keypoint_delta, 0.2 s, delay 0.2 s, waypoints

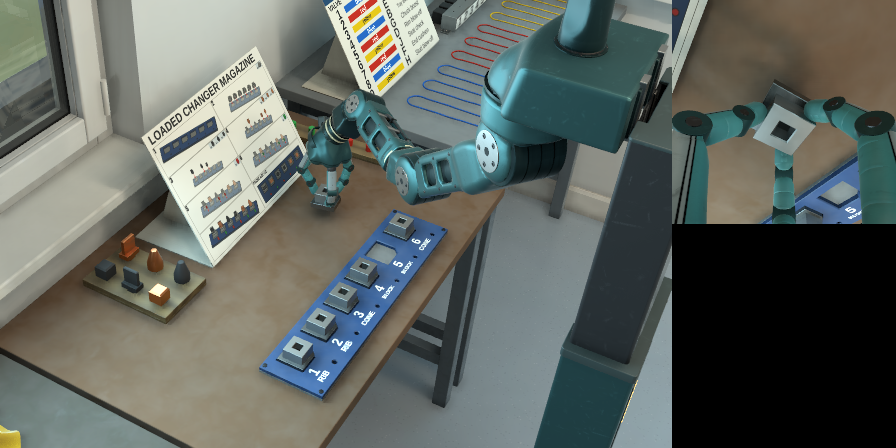R 38 1213 1597, 0 100 0, 93 0 -36, 41, tips 0 -26 151, 25 15 152, -26 15 152. Base. Camera 1264, 3 63 77, 100 -5 0

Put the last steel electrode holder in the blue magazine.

R546481429519501495489499499t500510496i482490492m517490492
